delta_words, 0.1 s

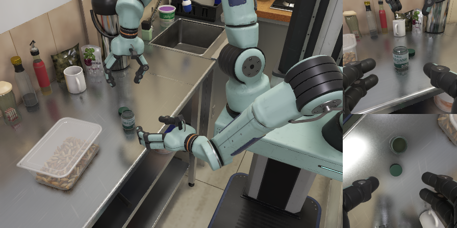R -172 632 975, -16 99 -1, -93 -16 -32, 70, tips 0 -47 177, 15 46 178, -15 46 178. L -65 722 813, -69 24 68, 70 0 71, 78, tips 0 51 177, 15 -49 178, -15 -49 178. Camera 811, 0 63 77, 100 0 0

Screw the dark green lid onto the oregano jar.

R left 4 down 23 away 17 tipaway 4 ccw 15 tipright 1 open 1t500500500i500501500m500501500 L right 0 open 1t500500500i500500500m500500500
